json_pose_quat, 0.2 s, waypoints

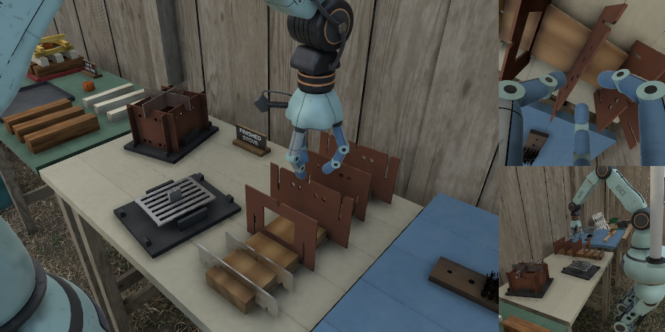R 484 -130 155, 0 0 -100, 100 -4 0, 41, tips 0 -28 147, 25 14 146, -25 14 146. Base. Camera -39 -446 543, 63 56 -54, 65 -76 -3
{"arm": {"position": [0.484, -0.130, 0.155], "rotation": [0.001, 0.722, 0.692, -0.001], "gripper": 0.041, "thumb": [0.000, -0.028, 0.147], "index": [0.025, 0.014, 0.146], "middle": [-0.025, 0.014, 0.146]}, "base": [0.000, 0.000, 0.000]}

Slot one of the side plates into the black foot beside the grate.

{"arm": {"position": [0.483, -0.131, 0.140], "rotation": [0.001, 0.725, 0.689, -0.001], "gripper": 0.032, "thumb": [0.000, -0.023, 0.147], "index": [0.021, 0.012, 0.146], "middle": [-0.021, 0.012, 0.146]}}
